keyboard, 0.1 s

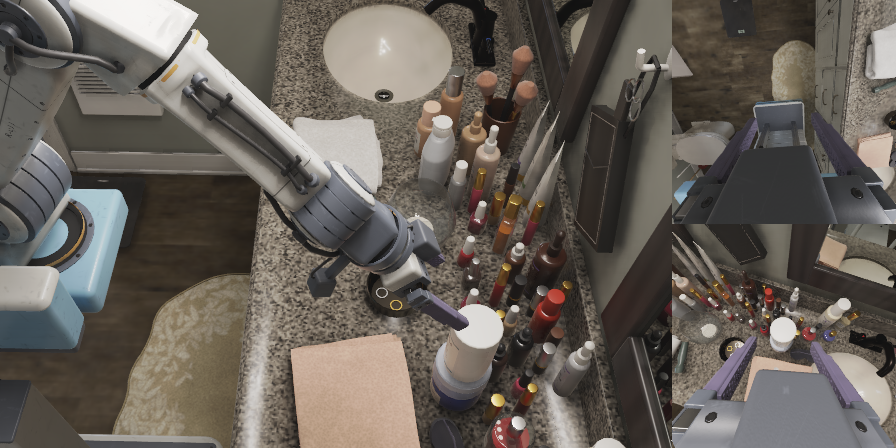R 130 699 423, 56 82 12, 22 0 -98, 80. L -452 627 848, 0 100 0, 100 0 -2, 80. Camera 1026, 0 80 60, 100 0 0

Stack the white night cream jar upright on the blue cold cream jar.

esc
